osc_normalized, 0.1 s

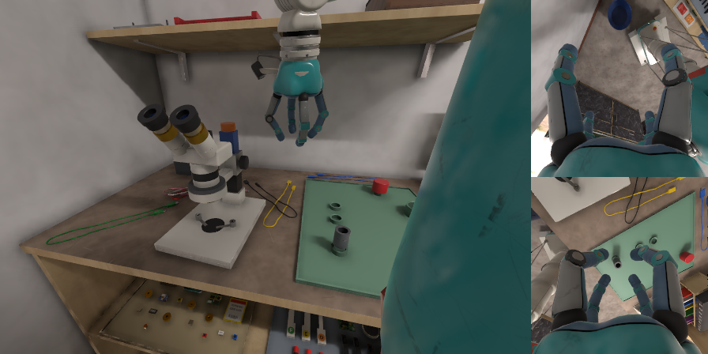R 316 -414 265, 9 -20 -98, -73 -68 8, 44, tips 0 -29 123, 29 0 123, 0 29 123, -29 0 123. L 373 302 486, -5 0 -100, 28 -96 -2, 126, tips 0 73 123, 73 0 123, 0 -73 123, -73 0 123. Base. Head -53 24. Camera 132 -74 343, 55 -73 -41, -80 -61 0

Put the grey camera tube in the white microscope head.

[-0.094, -0.032, -0.135, 0.045, 0.012, -0.042, 0.29, 0.000, 0.000, 0.000, 0.000, 0.000, 0.000, 0.000, 0.000, 0.000, 0.000, 0.000, 0.000, 0.000, 0.000, 0.000, 0.000, 0.000, 0.000, -1.00, 0.000, 0.000, 0.000, 0.000, 0.000, 0.000, 0.000, 0.000, 0.000, 0.000, 0.000, 0.000, 0.000, 0.000, 0.000, 0.000, 0.000]
